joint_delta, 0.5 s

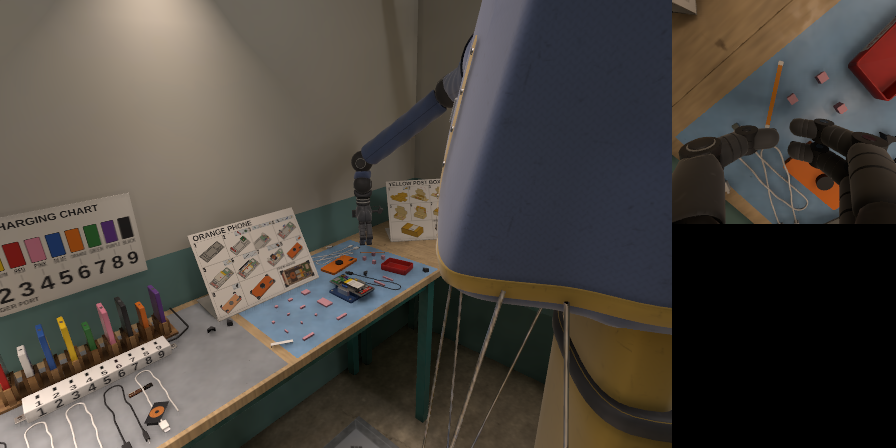R joints 76 82 -113 88 -53 0 -16, 512 -792 62, -1 1 -100, -36 93 1, 10, tips 0 -17 159, 15 16 160, -15 16 160. Torso joints 918. Base. Camera 155 648 676, 30 -89 -33, -95 -30 -5

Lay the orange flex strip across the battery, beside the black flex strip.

R483474470446550526587499t500500500i500500500m500501500 B500500500
